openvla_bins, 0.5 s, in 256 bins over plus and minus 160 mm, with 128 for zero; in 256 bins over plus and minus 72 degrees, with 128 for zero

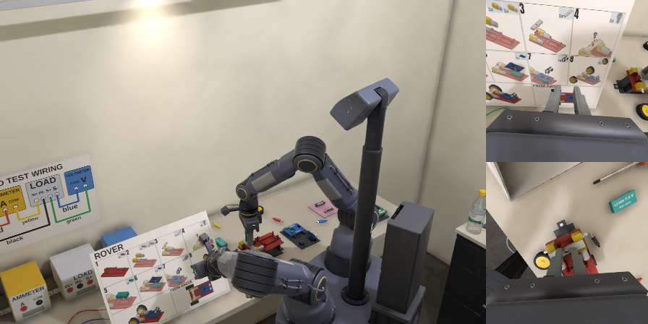R 23 292 1841, 2 88 47, -26 -45 85, 16. L -137 347 1614, -39 26 88, 85 -26 45, 23. Base. Camera 1232, -1 -88 -47

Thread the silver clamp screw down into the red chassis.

127 128 129 126 38 79 37 128 128 128 128 128 128 52 128 128 128
